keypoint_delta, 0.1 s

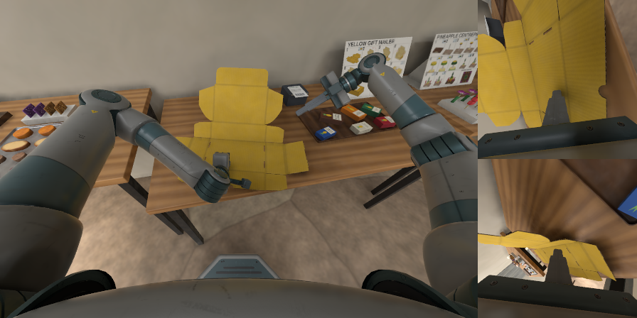R 254 402 570, -75 67 -2, 47 51 -72, 0. L -49 525 394, 7 65 75, -5 76 -65, 0. Base. Head 0 51. Camera 540, 0 78 62, 100 0 0

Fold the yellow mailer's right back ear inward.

R492510498516519500523521509 L500507502499504496500505496 B500500500 E501500
